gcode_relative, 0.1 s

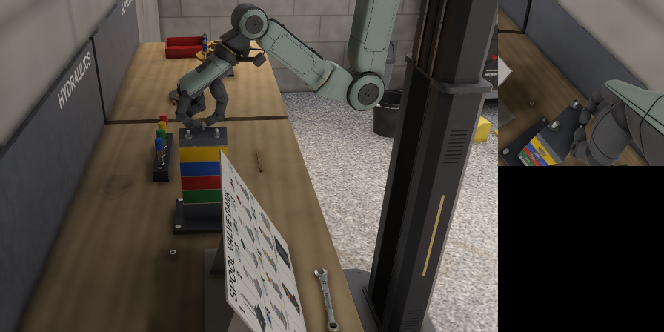R 498 107 245, 0 0 -100, 97 25 0, 4, tips 22 39 129, 25 69 130, 8 54 75, -14 51 68. Base. Camera 475 1136 733, -7 -86 -50, -100 8 1

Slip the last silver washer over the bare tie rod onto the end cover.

G91 G1 X0.0 Y0.0 Z-2.3 A0.0 B0.0 C0.0 S0.0
